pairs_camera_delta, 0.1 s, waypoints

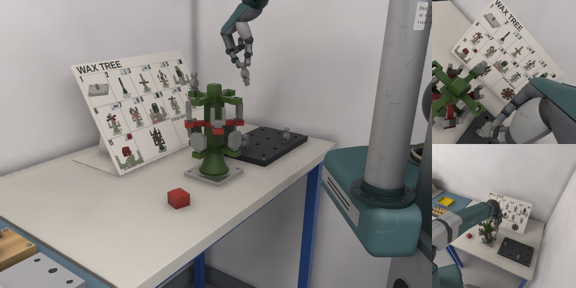R 64 -203 992, 22 94 25, -77 1 64, 2, tips 15 33 124, 16 57 126, 7 44 67. Base. Camera 1220, 1 -94 -34

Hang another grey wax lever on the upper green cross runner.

position x=-20 y=+13 z=-80 rotation rx=+3.6 ry=-4.0 rz=+9.2 grip=-2 thumb thumb_x=+0 thumb_y=+4 thumb_z=-2 index index_x=+1 index_y=-5 index_z=-1 middle middle_x=+0 middle_y=+0 middle_z=+0 | base forward=+0 left=+0 turn_left=+0.0
